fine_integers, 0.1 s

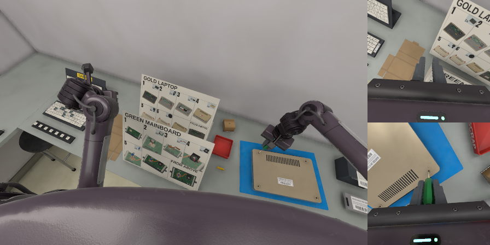R 451 -365 120, 0 0 -100, 61 79 0, 18. L 494 330 330, 56 6 -83, 10 -99 0, 14. Base. Camera 123 5 813, 52 5 -85, 9 -100 0
45130,-36482,12002,10177,29707,-46,1770,49435,32985,32951,-29672,-1472,-9163,1411,0,0,0

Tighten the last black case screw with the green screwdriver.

45057,-36499,12299,8420,30299,89,11,49470,32945,32948,-29667,-1471,-9167,1411,-4,-17,1
